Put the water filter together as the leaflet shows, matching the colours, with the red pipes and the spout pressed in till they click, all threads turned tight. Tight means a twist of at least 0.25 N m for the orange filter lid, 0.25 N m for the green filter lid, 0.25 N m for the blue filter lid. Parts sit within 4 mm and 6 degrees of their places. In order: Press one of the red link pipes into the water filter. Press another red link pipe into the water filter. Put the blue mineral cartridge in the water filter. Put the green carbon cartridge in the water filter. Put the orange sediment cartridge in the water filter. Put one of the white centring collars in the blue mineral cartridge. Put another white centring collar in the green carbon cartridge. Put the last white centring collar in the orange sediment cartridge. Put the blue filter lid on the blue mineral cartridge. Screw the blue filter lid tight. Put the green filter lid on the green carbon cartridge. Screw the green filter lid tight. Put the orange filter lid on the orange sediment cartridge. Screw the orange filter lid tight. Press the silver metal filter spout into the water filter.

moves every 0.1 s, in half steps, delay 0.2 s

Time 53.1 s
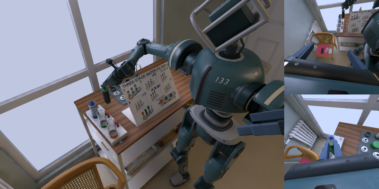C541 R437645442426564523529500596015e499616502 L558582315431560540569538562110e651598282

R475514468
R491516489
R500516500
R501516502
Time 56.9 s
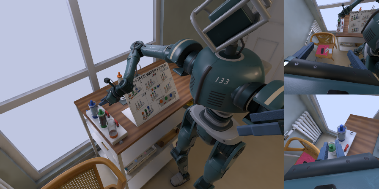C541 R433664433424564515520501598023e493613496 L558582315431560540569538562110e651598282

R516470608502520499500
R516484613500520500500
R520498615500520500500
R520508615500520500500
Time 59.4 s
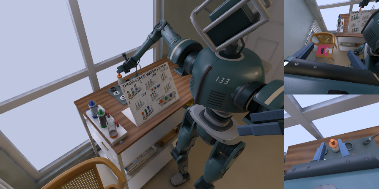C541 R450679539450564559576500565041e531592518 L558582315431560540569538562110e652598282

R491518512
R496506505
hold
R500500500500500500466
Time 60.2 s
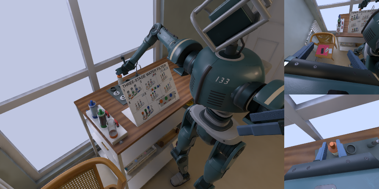C541 R446686544450564559576500565025e525596517 L558582315431560540569538562110e652598282

hold
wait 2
R500490500
R500480500e518500506
R501470502e522492505
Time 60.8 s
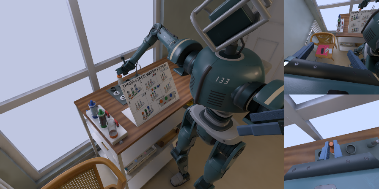C541 R446686544450564559576500565014e525596517 L558582315431560540569538562110e652598282

R500462500e525490506
R500452500e529482505
R499442494500498500500
R500436469500490500500
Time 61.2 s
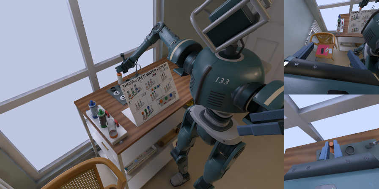C541 R446680544450564559576500565014e529594518 L558582315431560540569538562110e651598282

R498432440500480500500
R497438419500470500500
R495446409500462500500
R495456404500460500500
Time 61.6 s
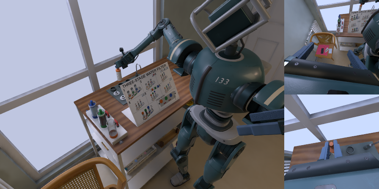C541 R446667537446564555571500570014e537589519 L558582315431560540569538562110e651598282

R494462400498460501500
R494468400498460501500
R495472397500458500500
R497474393500458500500
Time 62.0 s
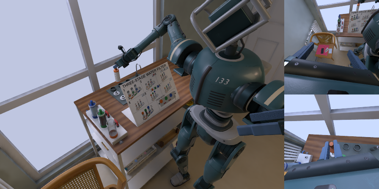C541 R445657518433564538550500587014e543584519 L558582315431560540569538562110e651598282

R498476395500460500500
R498478395500460500500
R497480393500460500500
R499484392498460501500
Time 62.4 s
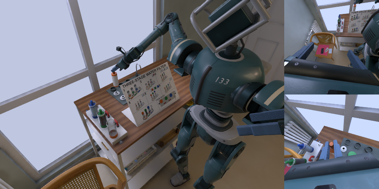C541 R445652496425564517522500598014e545582518 L558582315431560540569538562110e651598282

R500484394498460501500
R502486393500460500500
R502486393500460500500
R502488390500460500500
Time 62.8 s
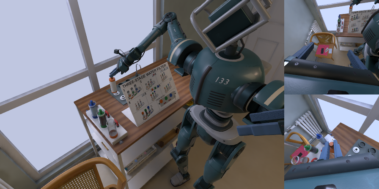C541 R444648473423564494493500600014e541581518 L558582315431560540569538562110e651598282

R503490392500460500500
R503492392500458500500e447508491
R503494395497460499500
R503496392497460499500
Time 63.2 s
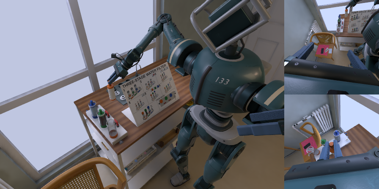C541 R445645450428564473465500594014e532583517 L558582315431560540569538562110e651598282

R504498396500460500500
R505500395500460500500
R505502395498462501500
R505508410498472501500
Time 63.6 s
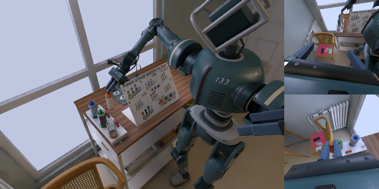C541 R446645428440564453439501579014e520588514 L558582315431560540569538562110e651598282

R503510430501482502500
R502512458
R500514486500498500500
R500518500
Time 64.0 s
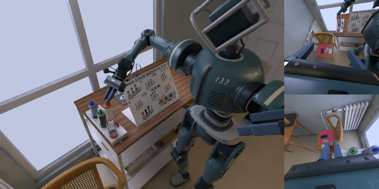C541 R447646409451564441424501565014e507603509 L558582315431560540569538562110e651598282

R499518503
R500518500
R500516500
R501510502
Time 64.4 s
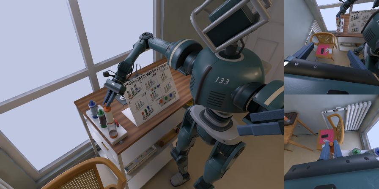C541 R447649407451564440423501564014e505606508 L558582315431560540569538562110e651598282

hold
hold
hold
R500524500
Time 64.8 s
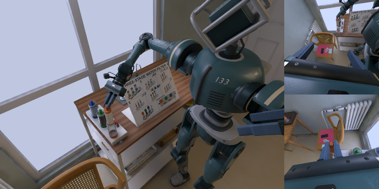C541 R447652407451564440423501564014e505606508 L558582315431560540569538562110e651598282

R500552500
R500574500
R500582500
R500580500
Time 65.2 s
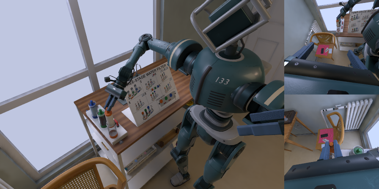C541 R447659407451564440423501564014e505608507 L558582315431560540569538562110e651598282

R500574500
R500554500
R500536500
R500520500
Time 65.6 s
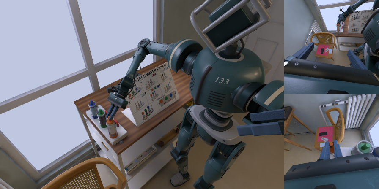C541 R447675407451564440423501564014e503615505 L558582315431560540569538562110e651598282

R500510500
R500504500
hold
hold
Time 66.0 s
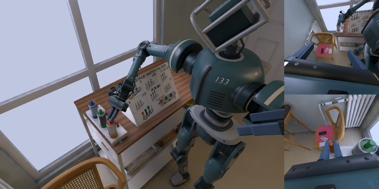C541 R447679407451564440423501564014e503618504 L558582315431560540569538562110e651598282

hold
R500500500500500500510
R500500500500500500508
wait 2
R500496500
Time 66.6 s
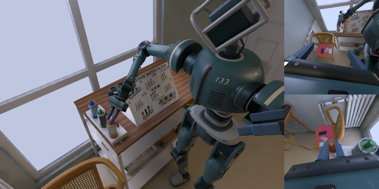C541 R447679407451564440423501564023e503618504 L558582315431560540569538562110e651598282

R500486500
R506476506
R516470518
R500462531
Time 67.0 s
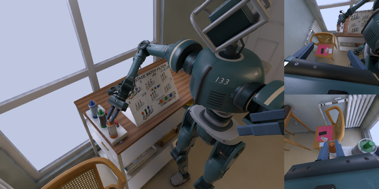C541 R447677407451564440423501564022e503617504 L558582315431560540569538562110e651598282

R466450540502502499500
R438444548502506499500
R432444561503508498500
R438450574502508496524
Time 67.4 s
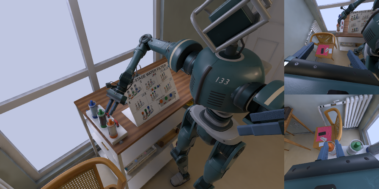C541 R444668414451564441424501565022e506609508 L558582315431560540569538562110e651598282

R445454589502508496500
R455466599502510496500
R464476605503510498500
R478488608503508498500
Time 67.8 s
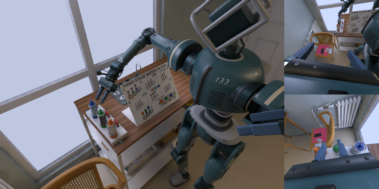C541 R431658430449567446428501569039e509600510 L558582315431560540569538562110e651598282

R487498612502508496500
R497510613502510496500
R508522611502510496500
R518534604503508498500
